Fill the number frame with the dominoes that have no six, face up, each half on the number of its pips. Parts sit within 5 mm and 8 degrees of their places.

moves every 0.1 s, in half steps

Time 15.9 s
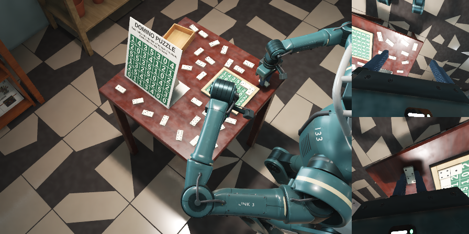C560 R593787463500600501423501436023e666729476 L531731375499600500445500417110e512706309

R500472500
R496450499500504500490
R484452488500524500500
R469472473498546500500e462500506
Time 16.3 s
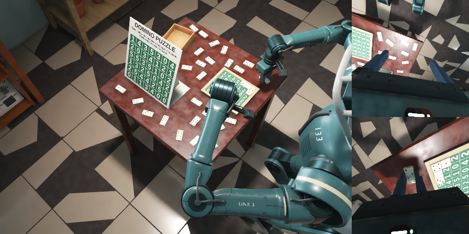C560 R591778461500600501417501445023e665728476 L531731375499600500445500417110e512706309

R454484459498570500500e444512504
R446488451500586502500e431526497
R440492448500594502500e424532491
R441498446500594500500
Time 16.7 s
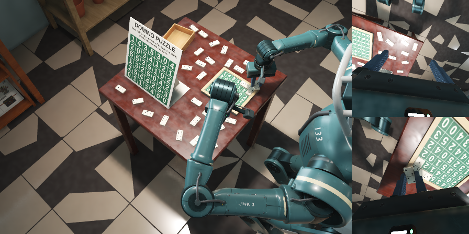C560 R579776451500600500400500503023e651732476 L531731375499600500445500417110e512706309

R440502448500594500500
R442508448500592502500
R452512456500576502500
R466514468500556500500e458512484
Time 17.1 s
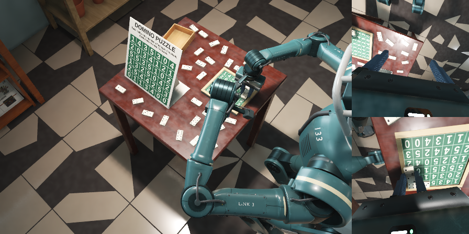C560 R568778441500600500419500559023e636738472 L531731375499600500445500417110e512706309

R481510483500530500500e477502493
Re492498498
hold
R502500500500500500500
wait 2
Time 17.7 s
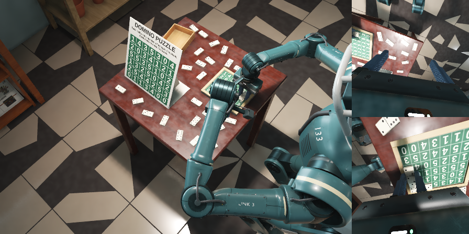C560 R567779440500600501425500566023e633738471 L531731375499600500445500417110e512706309

R500504500498500500500
R502510500497498497500
R502516500
R502520500
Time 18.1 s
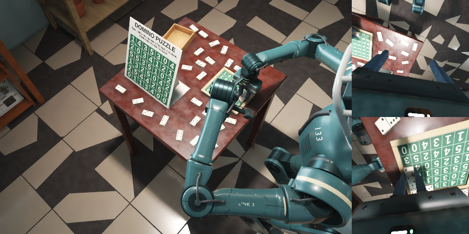C560 R567781440501600499424502565023e634739471 L531731375499600500445500417110e512706309

R504514501
R508506502
hold
R502500500500500500514
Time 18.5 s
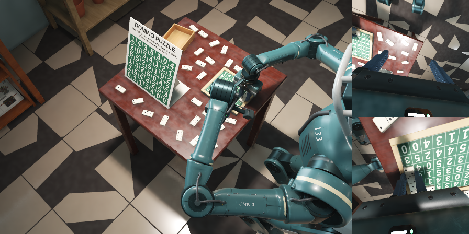C560 R568783440501600499424501565023e635739471 L531731375499600500445500417110e512706309

R502500500500500500511
hold
hold
R500498500
